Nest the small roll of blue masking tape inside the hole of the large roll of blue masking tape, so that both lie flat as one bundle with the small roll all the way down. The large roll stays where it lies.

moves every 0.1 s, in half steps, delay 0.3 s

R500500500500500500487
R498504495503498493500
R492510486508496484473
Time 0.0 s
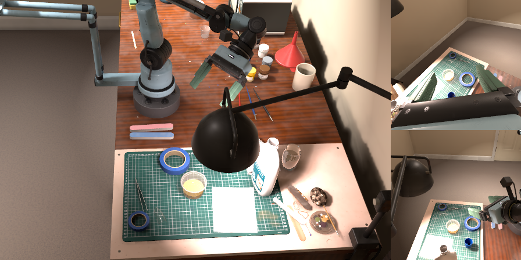C548 R520707464444555438426499567094

R481520471512496475500
R470528456514494469460
R458536441515492467500
R450542429515492467475
R447546422515492467500
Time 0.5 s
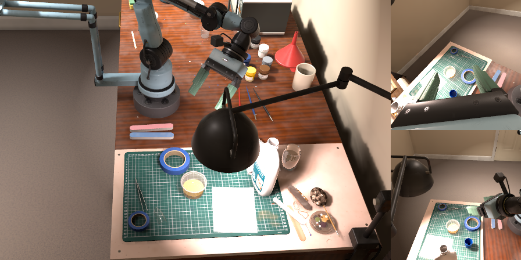C548 R517710459455568442424506565066

R445550421513492466486
R447550422512492468500
R446552423512492468487
R448554424513492466500
R450558425511492466486
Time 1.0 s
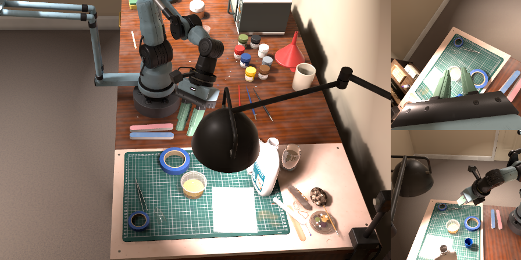C548 R504722439481585450423519561027

R449560427507494475500
R444562427
R443568431508500501500
R445574436521500506500
R450576446532500506500
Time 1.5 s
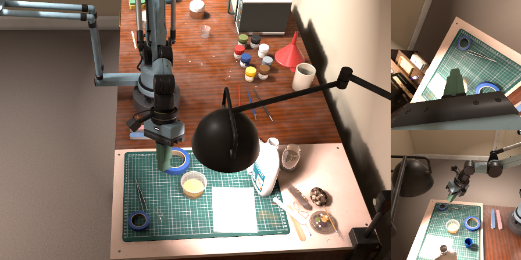C548 R493735422503590457426531560000

R455580455535500505500
R465576467535502503500
R478568479536502501500
R488550491530500499500
R496534500524500499500
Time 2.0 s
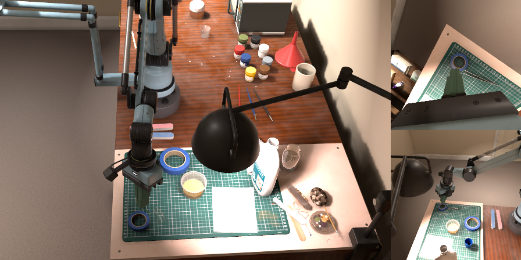C548 R480755408500598478425514565000

R499518502516500498500
R500508500
R500502500
hold
hold
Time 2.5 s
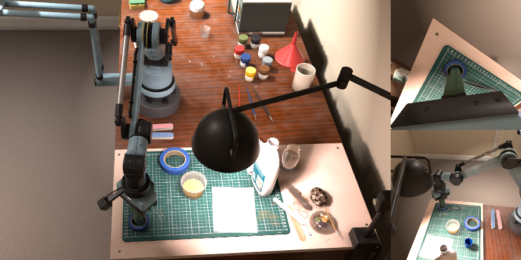C548 R478764406500600500425500567000

R501504498
R501510498
R503516499
R503518499501500503500
R500518500
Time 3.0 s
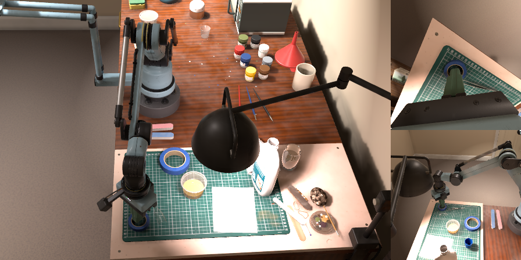C548 R478765406500600500425500567000

R500514500500500500516
R500510500
hold
R500502500
hold
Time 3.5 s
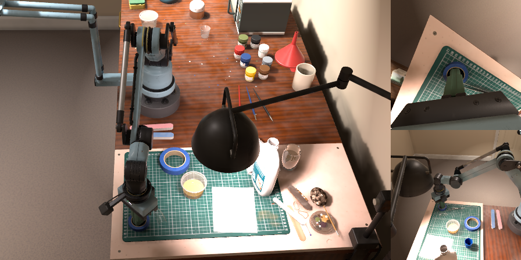C548 R479769406500600500425500567000

hold
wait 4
R500494500
R500484500
R502470505
R506460513
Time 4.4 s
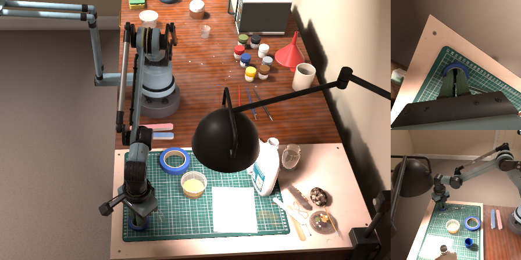C548 R479769406500600500425500567010

R517462534
R527472558
R535482578
R540490586
R540496590
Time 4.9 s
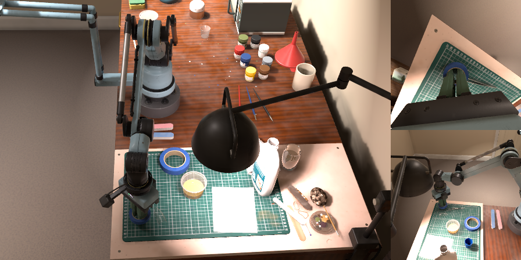C548 R481762410500600500425500567010

R542498591
R541500593
R542502591
R539504588
R537506583
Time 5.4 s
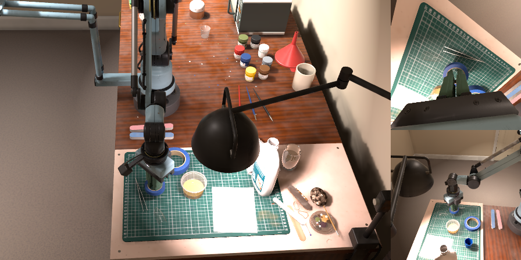C548 R490760433500600499425500567010

R531508570
R524508554
R517508534
R509508521
R505506510
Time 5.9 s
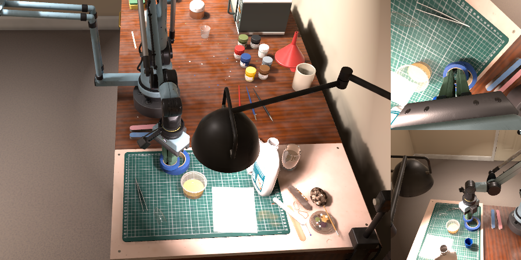C548 R499761453500600499425500567010

hold
hold
hold
R501504498
R503508499
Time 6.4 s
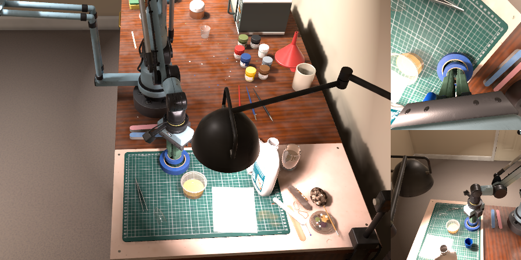C548 R500763457500600500425500567010

R503516499
R502524501
R500528500
R500524500
R500518500
R500510500
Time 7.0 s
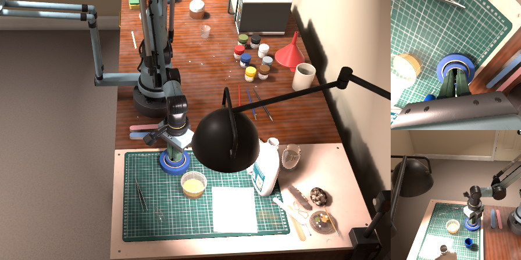C548 R501766457500600500425500567010

hold
R500502500
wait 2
R500502500501498498495
R500502500501498498495
R500502500500500500495
hold
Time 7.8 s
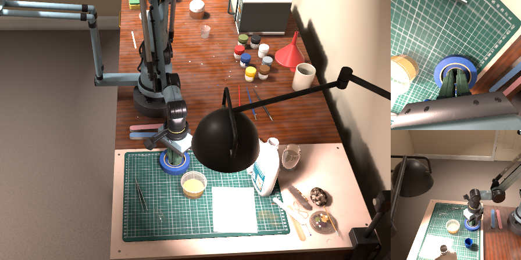C548 R501769457500600500425500567010

R501502498500500500495
hold
R500496500
R500492500
R500482500
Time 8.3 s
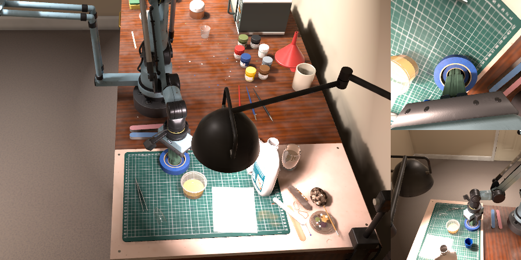C548 R501770457500600500425500566001

R500472500
R500460500492500499500
R501450498478500496500
R499442504469500492540
R498436512469500492540
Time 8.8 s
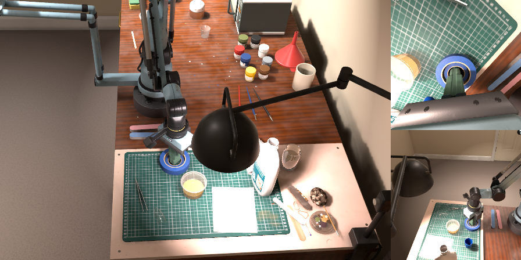C548 R501765457500600500425500566000

R497438518471500493540
R495442524472500494540
R494448528472500494540
R494458528479500494540
R495470524488500498540
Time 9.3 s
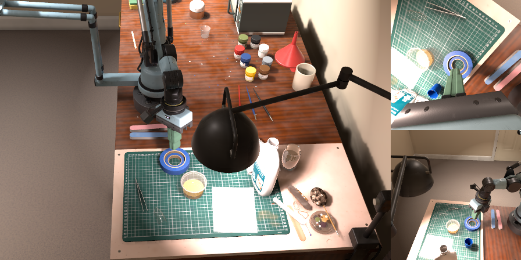C548 R500750460507597476426521564005

R495482518496500499540
R496492509500500500539
hold
R500500500
hold
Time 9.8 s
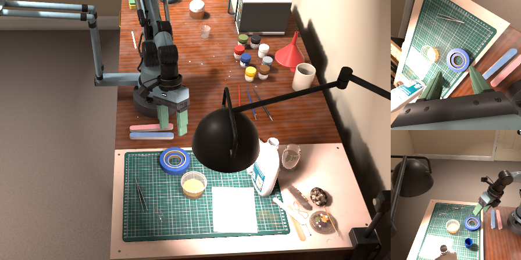C548 R499742465510593464427531560077

hold
hold
hold
hold
hold
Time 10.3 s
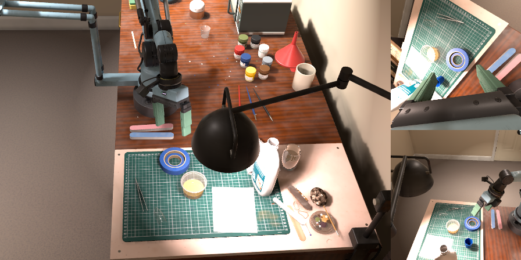C548 R499742465510593464427531560094

hold
hold
hold
hold
hold
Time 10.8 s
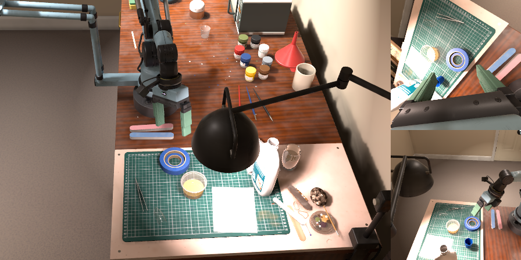C548 R499742465510593464427531560094

done
